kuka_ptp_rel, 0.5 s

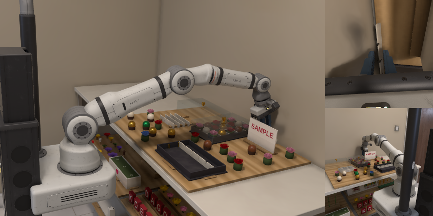R joints 7 62 37 3 60 -98, 876 -91 852, 35 0 -94, -94 -1 -35, 18. Torso joints 362. Base. Camera -265 -1177 1404, 46 83 -31, 88 -47 6

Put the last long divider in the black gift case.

PTP_REL {A1 -0.23, A2 4.00, A3 -3.35, A4 -0.07, A5 -0.67, A6 0.23}
